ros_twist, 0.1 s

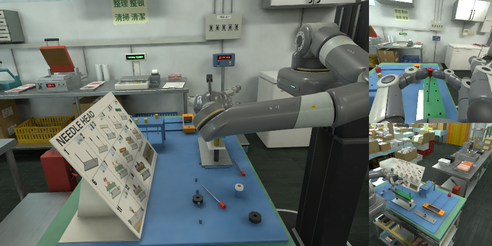R 452 68 239, -8 -100 -3, -100 8 1, 7, tips 0 -17 157, 30 99 175, 0 13 160, -30 99 175. Base. Camera 541 902 458, 1 -94 -35, -100 0 -3

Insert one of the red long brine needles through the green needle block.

twist: {linear: {x: 0.000, y: 0.001, z: -0.052}, angular: {x: 0.00, y: 0.00, z: 0.00}}
gripper: {position: 0.000}
thumb: {thumb_x: 0.000, thumb_y: 0.000, thumb_z: 0.000}
index: {index_x: 0.000, index_y: 0.000, index_z: 0.000}
middle: {middle_x: 0.000, middle_y: 0.000, middle_z: 0.000}
ring: {ring_x: 0.000, ring_y: 0.000, ring_z: 0.000}
cmd_vel: {linear: {x: 0.000, y: 0.000}, angular: {z: 0.00}}
